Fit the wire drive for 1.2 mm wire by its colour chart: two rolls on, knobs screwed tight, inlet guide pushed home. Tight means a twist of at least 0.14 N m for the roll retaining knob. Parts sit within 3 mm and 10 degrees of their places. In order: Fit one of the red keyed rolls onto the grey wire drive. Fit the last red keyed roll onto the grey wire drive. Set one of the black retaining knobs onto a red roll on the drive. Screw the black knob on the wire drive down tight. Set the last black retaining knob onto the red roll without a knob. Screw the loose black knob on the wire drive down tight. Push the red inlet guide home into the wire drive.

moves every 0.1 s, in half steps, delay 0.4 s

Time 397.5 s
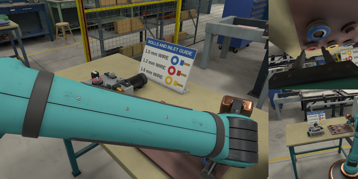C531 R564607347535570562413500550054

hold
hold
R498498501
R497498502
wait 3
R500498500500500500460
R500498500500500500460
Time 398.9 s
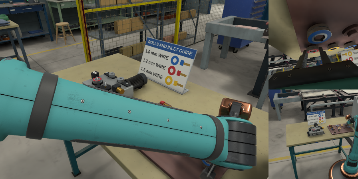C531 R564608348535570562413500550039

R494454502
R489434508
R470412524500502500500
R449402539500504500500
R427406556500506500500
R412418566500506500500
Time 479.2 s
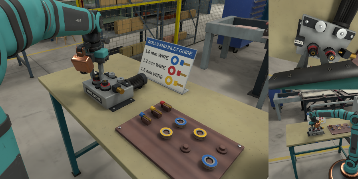C531 R458594432500600500595500468033

R499496498500640500500
R499496498500640500500
R499496498500640500500
R500496500500638500500
R500496500500638500500
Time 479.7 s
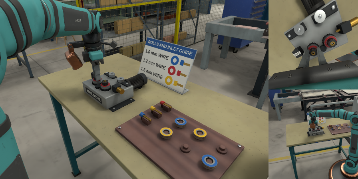C531 R458594432500600500533500405025

R498496501500640500500
R498496501500640500500
R498496501500640500500
R498496501501640502500
R500496503501640502500
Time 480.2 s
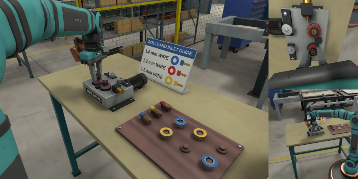C531 R458594432500600500429501430025

R501496502501640502500
R501496502501638502500
R501496502501638502500
R501496502501640502500
R501496502503638500500
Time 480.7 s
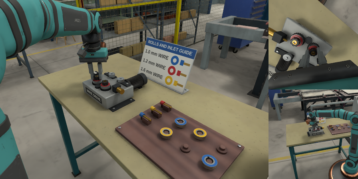C531 R458594432500600500403501524025

R501496502503630500500
R503496500503616500500
R503496500502600499500
R503496500502582499500
R503496500502552499500
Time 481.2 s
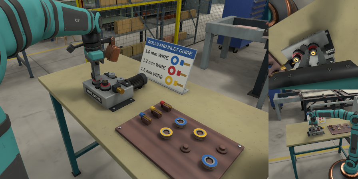C531 R458594432500600499468501595025

R503496500502526499500
hold
hold
hold
R503496500502528499500
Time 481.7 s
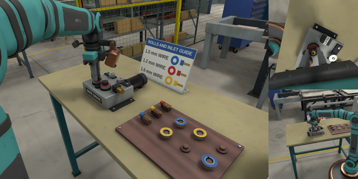C531 R458594432499600499522501598025

R503496500502558499500
R502496499502580499500
R502496499502582499500
R502496499502560499500
hold
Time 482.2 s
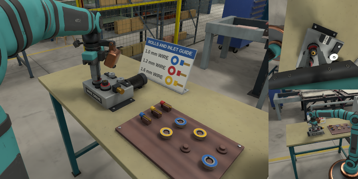C531 R458594432499600499535501594025

hold
hold
hold
R500496500502504499512
hold
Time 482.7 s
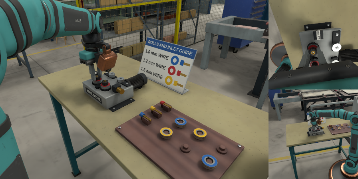C531 R458594432500600500566500575025

hold
hold
R499494496500502500500
R500482497
R502466496500498500500
R515456489502488499500
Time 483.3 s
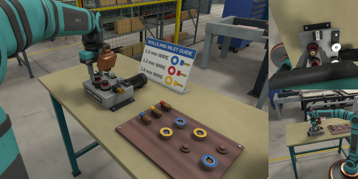C531 R458594432500600500568500574037

R529454482503476498491
R546462474504454495500
R558474471506436491500
R563484467505422486500
R566492465505416484500
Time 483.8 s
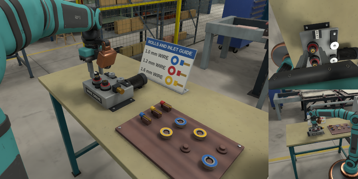C531 R459590432500600500567500574037

R566496465504412482500
R567500464503412483500
R566502465502412482500
R566502465500412480500
R566504465499412478500
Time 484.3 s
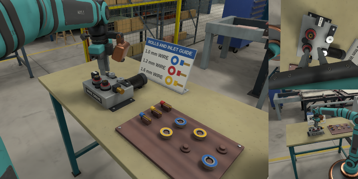C531 R472585426506600506521493597028

R566506465496412478500
R566508465495412476500
R566508465494412475500
R566510465493412473500
R566510465492414471500
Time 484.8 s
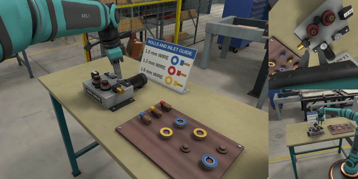C531 R486586419514598513457494590028

R566512465492414471500
R564514466491416470500
R564514466488416469500
R564514466487416468500
R564516466484416467500
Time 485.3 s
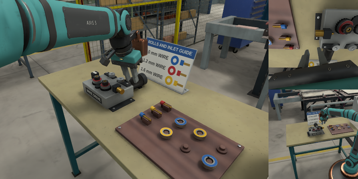C531 R500589412521596519412510546028

R564518466483418466500
R561520468483422466500
R557520469483426466500
R544518476486440471500
R533514481489456478500
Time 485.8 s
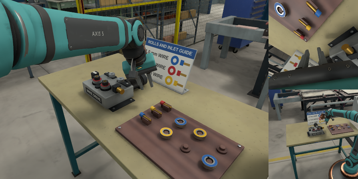C531 R513592406528593526405531492028

R517506490493476487500
hold
hold
hold
R499498498
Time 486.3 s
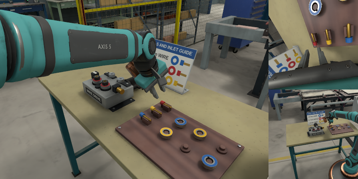C531 R524597401534588532432547444028

hold
R499500498
R497500500
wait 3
R498512497
R495528496
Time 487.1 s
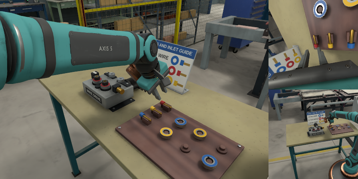C531 R525597400535588531434547442028

R499544498
R504548505
R509540509
R507528507
R505514504
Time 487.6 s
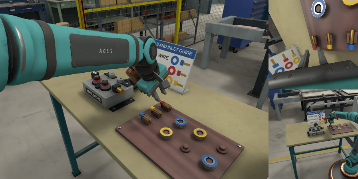C531 R524601400535588531434547442028

hold
hold
hold
R499498498500500500472
hold
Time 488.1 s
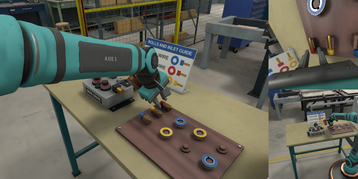C531 R526607402535588531434547442028

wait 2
R499494498
R499484498
R497468500
R487444507
R475424516
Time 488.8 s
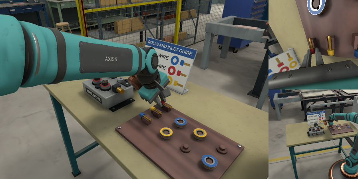C531 R526608402535588531434547442014

R449416532
R428418547
R410430560
R400442567
R396454571
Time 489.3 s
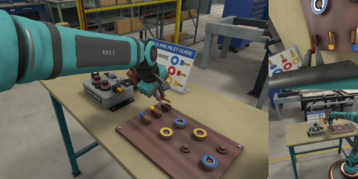C531 R524600403535588531434547441014

R392464573
R390472572
R388476574
R388482574
R389486575
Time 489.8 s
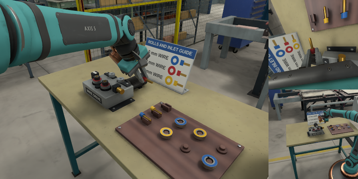C531 R507586415535588531434547442014

R389492575
R388494574
R388500574
R388506574
R389512575
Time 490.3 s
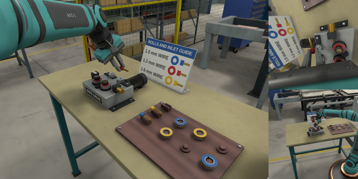C531 R483581431535588531434547442014

R390522572
R398532567
R409546558
R434556542
R459562525
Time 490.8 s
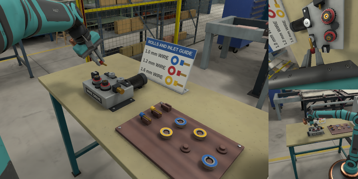C531 R457582448535588531434547442014

R484552509
R494540499
R500520497
hold
hold
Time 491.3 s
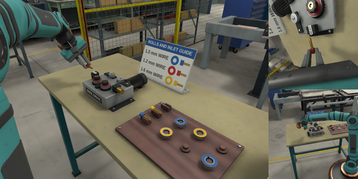C531 R442593459535588531434547442014

hold
R504498492
R508498487
R512498482
R513496481
R514496482
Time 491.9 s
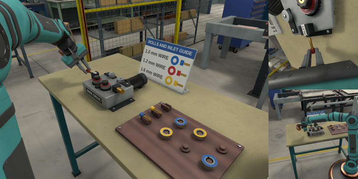C531 R442598459535588531434547441014

R514496482499500498500
R514498482
R512498482
R511498485
R508498487
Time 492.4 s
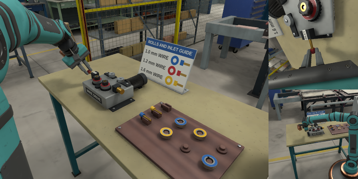C531 R444598456535588531434547442014

hold
hold
hold
R507498490
R511498485
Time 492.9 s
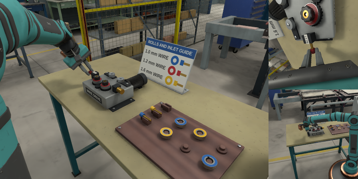C531 R446598454535588532434547441014

R516498481
R516498478
R518498477
R518498477
R516498478
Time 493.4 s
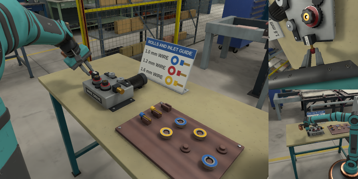C531 R447598453535588532434547441014

R515498479
R511498485
R509498489499502498500
hold
hold
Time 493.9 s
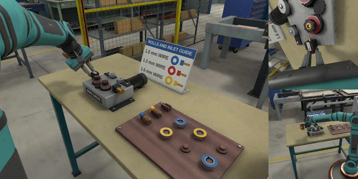C531 R450598450534588532434547441014

R504498492
R502498496
R500498497
R500498500
R500498500
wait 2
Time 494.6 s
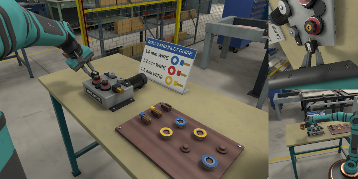C531 R450598450535588532434547442014

R500496500500500500512
hold
hold
hold
R495490496
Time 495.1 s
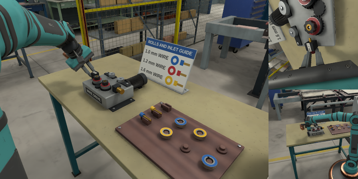C531 R450598450535588531434547442018

R486480498
R479456498
R476428498
R478402494502500499514
R479388488
R480394482
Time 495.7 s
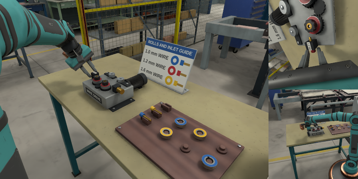C531 R449596450535588531434547442026

R482408478500500500500
R485432479
R486454481
R489474485
R493486490
